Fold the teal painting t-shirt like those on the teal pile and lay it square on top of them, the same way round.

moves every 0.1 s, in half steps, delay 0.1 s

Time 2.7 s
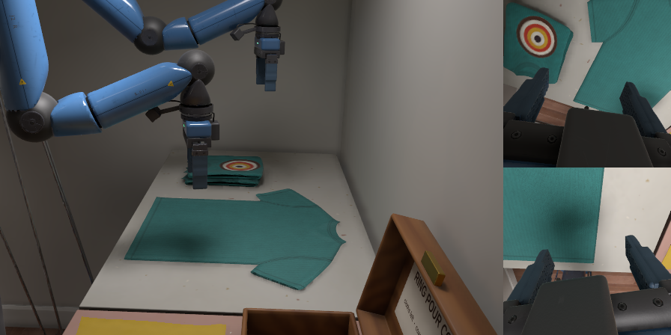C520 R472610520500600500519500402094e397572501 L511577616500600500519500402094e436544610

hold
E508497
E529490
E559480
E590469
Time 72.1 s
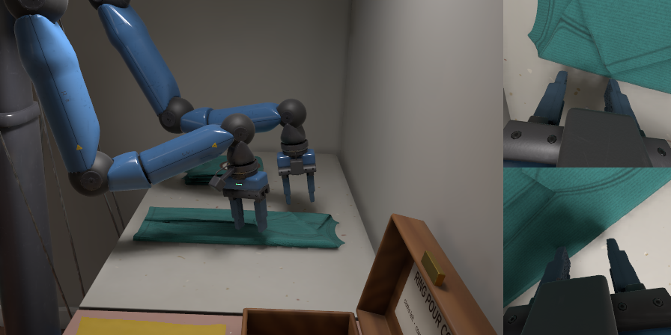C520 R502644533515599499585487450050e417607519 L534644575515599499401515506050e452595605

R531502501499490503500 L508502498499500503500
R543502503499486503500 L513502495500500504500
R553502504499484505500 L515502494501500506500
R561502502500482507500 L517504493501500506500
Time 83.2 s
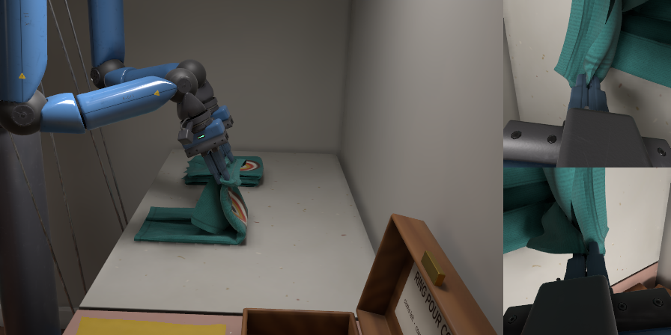C520 R485616539540591494591459494007e389572511 L488617574540591495409540507004e402572627

R494486526489514502500 L513502522488514500500
R495488528487516501500 L514504524487516501500
R495488528485518502500 L516504523485518502500
R496488530484518505500 L518504522485518502500
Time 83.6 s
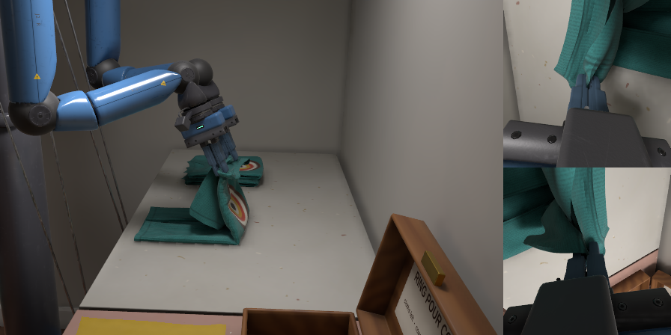C520 R485614544539591483590459488007e394572513 L491618578538591483409541513004e399572627

R499488531484518505500 L520506523485518502500
R502488531484520505500 L525508523486518504500
R505490532484520505500 L524510521486518504500
R506490531484518505500 L523510519484518505500
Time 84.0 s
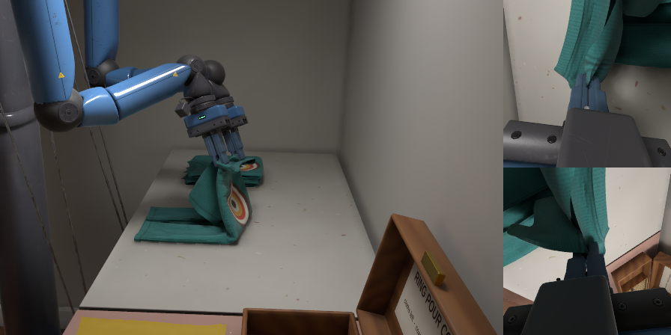C520 R484611552531588465589460478007e407572523 L496619583532588466411540522004e401572624

R507490528485516506500 L523508516485518506500
R509492527488514507500 L524506514489516504500
R509494523489514504500 L521508513489514504500
R508496518489512504500 L519508510491512505500
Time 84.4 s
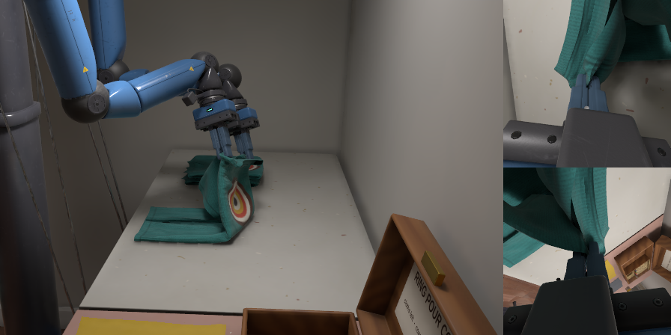C520 R486609558522585452588461472007e416569533 L501621587523585453413539528004e409572623

R507496517491510505500 L516508507493510504500
hold
hold
R499500498 L497498499500500500500
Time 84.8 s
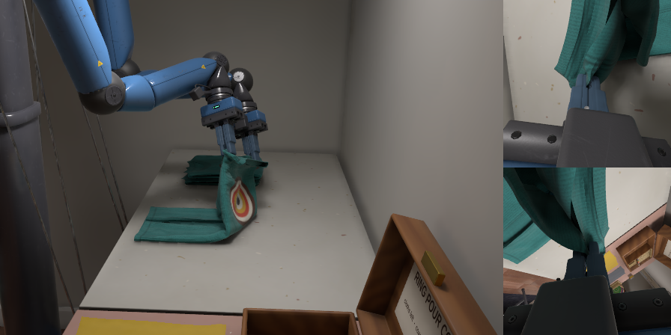C520 R488609561517583447587462469007e420567537 L504623588518583447413539532004e414572622

hold
hold
hold
L503500501
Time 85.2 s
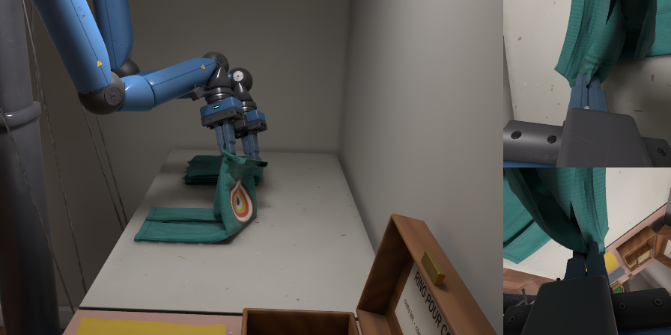C520 R488609561517583447587462469007e420567537 L504623588518583447413539532004e414572622

hold
hold
hold
hold
hold
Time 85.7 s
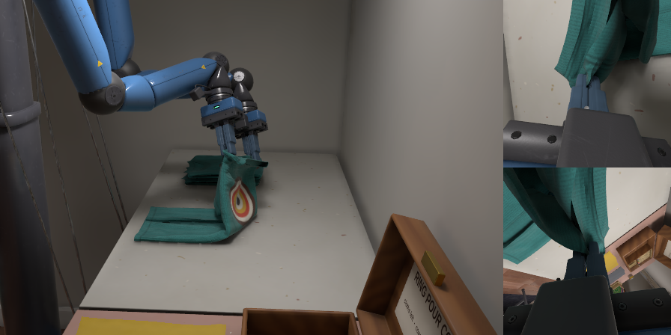C520 R488609561517583447587462469007e420567537 L504623588518583447413539531004e414572622

hold
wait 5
R479506500504502500500 L481502504505502497500
R461516500510504497500 L464506505510504497500
R453520499511502496500 L457506502511502496500
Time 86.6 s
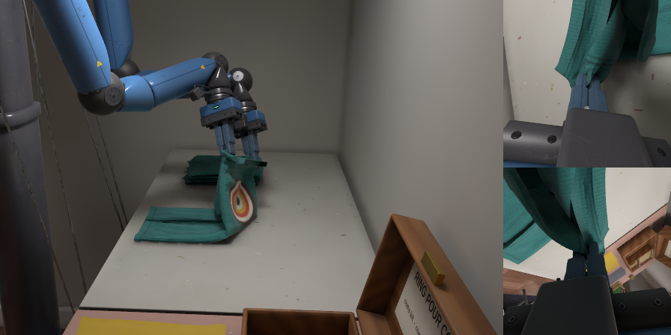C520 R485610561517584449586462467007e417568534 L502623589518584449414539533004e410572623

R454522497511500496500 L458508499514500496500
R457526490514498496500 L457510497514498496500
R461530485515494498500 L456514496514496496500
R465532483515492498500 L457516493515492498500
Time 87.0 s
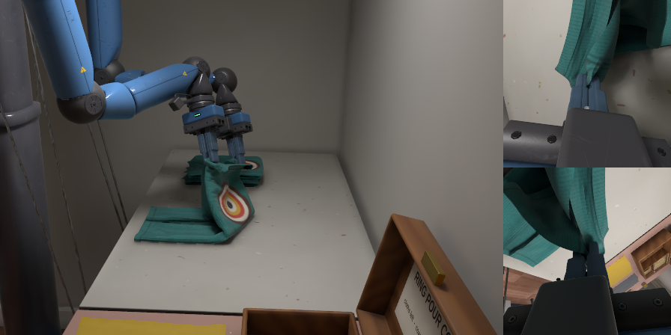C520 R475616560521588458585463464007e407571525 L492625588521588458415538536004e399572624

R467534480517490497500 L457516490517490497500
R469536474518486499500 L455516487517488497500
R471534473516484500500 L456518484515484498500
R475532473513484499500 L458518483514484501500
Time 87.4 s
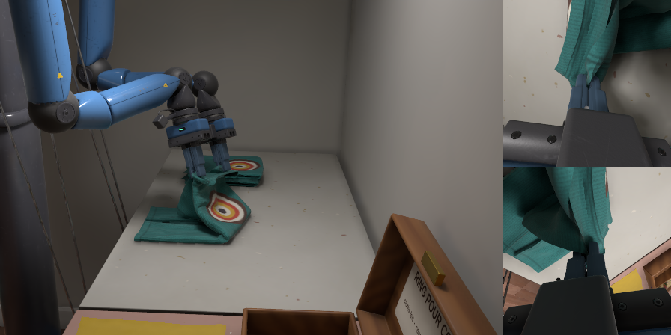C520 R469623556525592470588466467007e399572516 L483629587525592470413535534004e392571627

R477532472513484499500 L458516483513484502500
R479530473512484500500 L459516482512484500500
R481526476510484501500 L464516482509484499500
R489516485505490501500 L478510490504490500500
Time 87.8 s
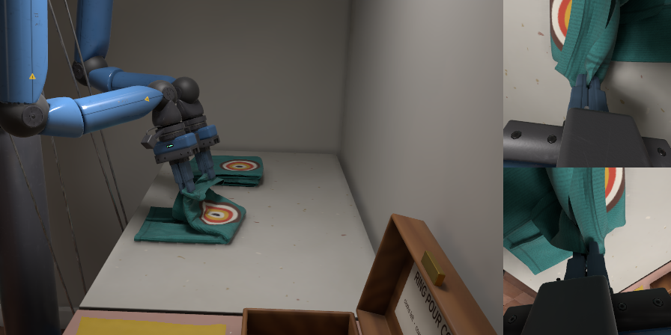C520 R463630549528595484592469476007e386571505 L473633582529594484409532525004e389570635

L492504498
R499500498
L501500502501500502500
R500500500
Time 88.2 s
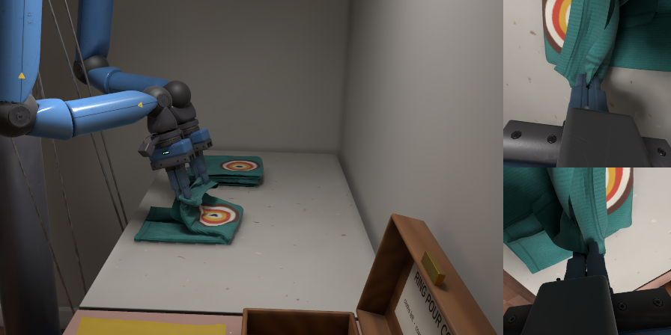C520 R462632548528595486593469478007e385571504 L471634581529595486408532523004e389570636

hold
hold
hold
hold
hold
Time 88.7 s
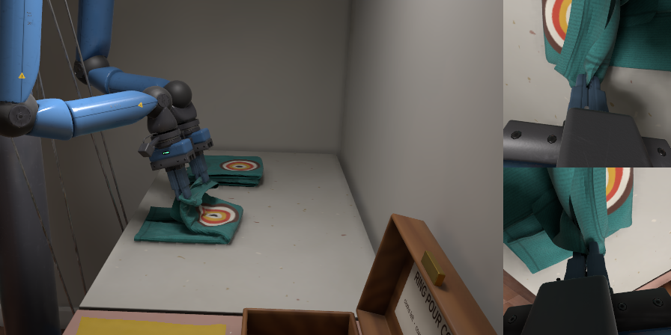C520 R462632548528595486593469478007e385571504 L471634581529595487408531523004e390570636

hold
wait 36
R495502491502492499500 L486500492503492501500
R490504483504484500500 L470498485504484500500
R487504478507484500500 L465498483504484500500
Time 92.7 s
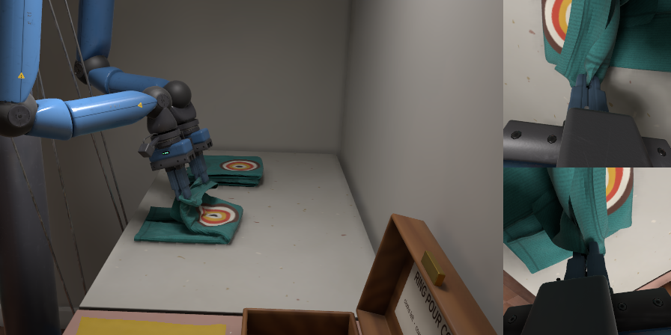C520 R461632546529595488593469481007e382570502 L469634580529595489407531519004e390569638

R487504478505484501500 L467498482505484501500
R486504480504482500500 L468498481505482501500
R487506482504484500500 L470500485505484501500
R486512487503492501500 L473508490504490502500
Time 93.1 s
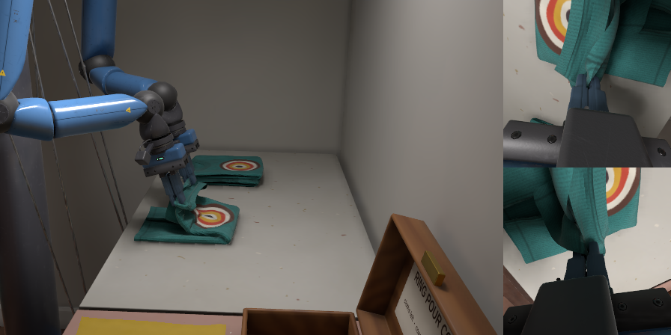C520 R458633542529596496595470492007e374568500 L462634576530595497405531508004e394570640

R482516492501498502500 L476516495
R479518496 L480520498499500503500
R477518497 L480520498
R479518496501500502500 L477518497
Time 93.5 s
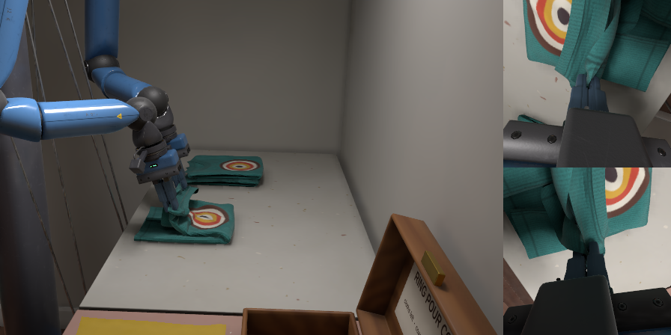C520 R454637540529596498596471494007e372567497 L457637575529596498404529506004e395569641

R480520498 L480518498501500502500
R484520500499500503500 L486522499
R488522500 L489522502499500503500
R491522501 L490522503499500503500
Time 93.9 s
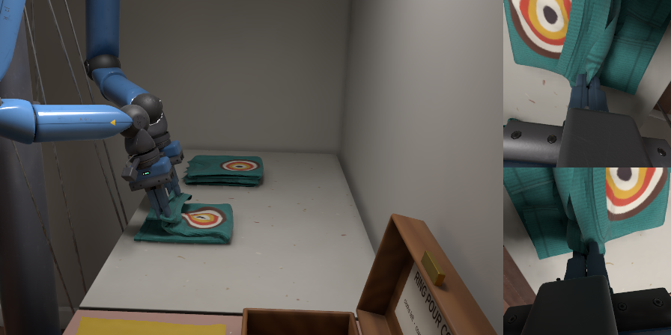C520 R450641540527596498596473494007e371566496 L453642575528596499404528506004e395569642

R490522503501500502500 L490522503
R489524502 L490522503501500502500
R489520502499500503500 L490522503
R494512501 L494512501
